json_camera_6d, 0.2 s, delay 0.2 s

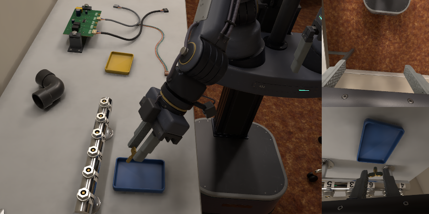R -48 87 641, -55 75 37, 36 61 -70, 27. L 336 -80 640, -9 72 69, 100 8 4, 110. Camera 591, 9 -72 -69
{"right": {"position": [-0.048, 0.087, 0.641], "rotation": [0.749, 0.254, 0.612, 0.364, 0.614, -0.700], "gripper": 0.027}, "left": {"position": [0.336, -0.080, 0.640], "rotation": [0.023, -0.691, 0.723, 0.996, 0.079, 0.044], "gripper": 0.110}}

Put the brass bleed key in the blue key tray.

{"right": {"position": [-0.040, 0.112, 0.658], "rotation": [0.613, 0.259, 0.746, 0.473, 0.636, -0.610], "gripper": 0.000}, "left": {"position": [0.336, -0.079, 0.640], "rotation": [0.022, -0.690, 0.723, 0.996, 0.080, 0.045], "gripper": 0.110}}
